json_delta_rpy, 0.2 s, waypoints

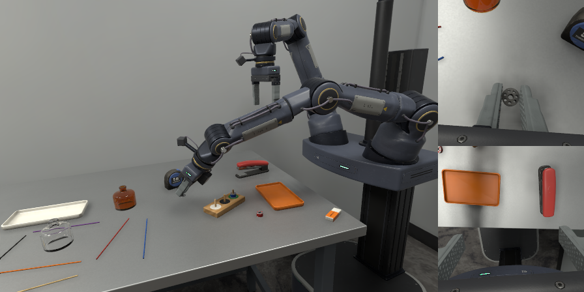R 442 -56 300, 0 0 -100, 0 -100 0, 110. L 768 -35 55, 42 -45 -79, -73 -68 0, 20. Camera 937 731 410, -36 -90 -27, -92 38 -6

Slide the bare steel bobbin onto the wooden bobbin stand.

{"right": {"position": {"x": -0.3, "y": 0.2, "z": 0.1}, "rotation": {"roll": 0.0, "pitch": -0.1, "yaw": 0.0}}, "left": {"position": {"x": -25.7, "y": 29.5, "z": 27.3}, "rotation": {"roll": 0.1, "pitch": 0.1, "yaw": -0.1}, "grip": 0.12}}
